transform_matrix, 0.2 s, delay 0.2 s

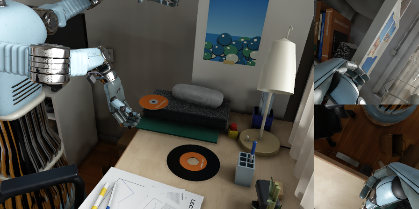R 521 36 82, 96 -16 -23, -21 14 -97, 26, tips 16 68 127, 24 110 127, 7 110 127, -11 111 123, -28 114 106. L 535 250 452, 55 -76 -35, -82 -58 -3, 108, tips 16 -23 126, 25 -155 127, 6 -155 127, -11 -156 122, -28 -156 103. Camera 841 -738 642, -25 82 -52, 95 30 1
right matrix: -0.187 -0.211 0.959 0.521 -0.977 0.142 -0.159 0.036 -0.103 -0.967 -0.233 0.082; gripper: 0.026; thumb: 0.016 0.068 0.127; index: 0.024 0.110 0.127; middle: 0.007 0.110 0.127; ring: -0.011 0.111 0.123; little: -0.028 0.114 0.106
left matrix: 0.177 -0.817 0.549 0.535 -0.302 -0.576 -0.760 0.250 0.937 -0.031 -0.349 0.452; gripper: 0.108; thumb: 0.016 -0.023 0.126; index: 0.025 -0.155 0.127; middle: 0.006 -0.155 0.127; ring: -0.011 -0.156 0.122; little: -0.028 -0.156 0.103

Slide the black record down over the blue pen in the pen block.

right matrix: -0.466 -0.201 0.861 0.581 -0.816 0.474 -0.331 0.002 -0.342 -0.857 -0.385 0.082; index: 0.024 0.109 0.127; middle: 0.007 0.110 0.128
left matrix: 0.178 -0.817 0.549 0.535 -0.303 -0.576 -0.759 0.251 0.936 -0.031 -0.350 0.452
